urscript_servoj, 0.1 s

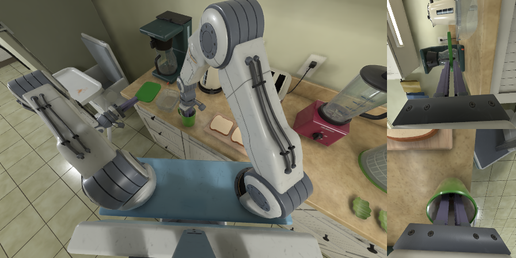R joints -32 44 105 0 31 -19, 647 47 33, 0 0 -100, -78 63 0, 11. L joints 51 72 99 -88 -90 99, 729 350 83, 80 -61 0, 0 0 -100, 8. Torso joints 805. Camera 228 3 621, 51 2 -86, 4 -100 0
servoj([-0.5648, 0.7658, 1.8368, -0.0022, 0.5372, -0.3278]) # right
rq_move(221) # right
servoj([0.8843, 1.2491, 1.7340, -1.5359, -1.5625, 1.7262]) # left
rq_move(230) # left
set_torso([0.805])

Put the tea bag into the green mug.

servoj([-0.5650, 0.7664, 1.8379, -0.0021, 0.5356, -0.3276]) # right
rq_move(255) # left
